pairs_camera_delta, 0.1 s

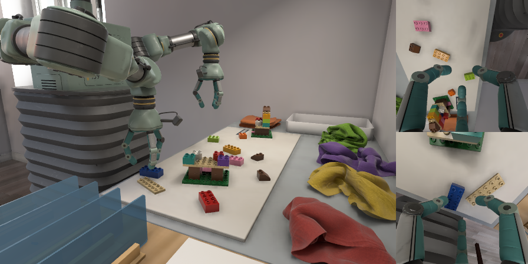R -146 80 726, 0 97 23, -52 20 -83, 60, tips 0 -38 146, 33 19 146, -33 19 147. L 48 -105 956, 0 97 23, -100 1 -4, 47, tips 0 31 146, 27 -16 147, -27 -16 146. Base. Camera 317, 0 -97 -24

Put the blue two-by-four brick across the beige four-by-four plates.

R: position x=+2 y=+6 z=+11 rotation rx=+0.5 ry=-7.3 rz=-1.7 grip=+1 thumb thumb_x=+0 thumb_y=+0 thumb_z=+0 index index_x=+0 index_y=+0 index_z=+0 middle middle_x=+0 middle_y=+0 middle_z=+0 | L: position x=-1 y=-6 z=+20 rotation rx=+0.3 ry=-0.5 rz=+0.0 grip=-1 thumb thumb_x=+0 thumb_y=-1 thumb_z=+0 index index_x=+0 index_y=+0 index_z=+0 middle middle_x=+0 middle_y=+0 middle_z=+0 | base forward=+0 left=+0 turn_left=+0.0
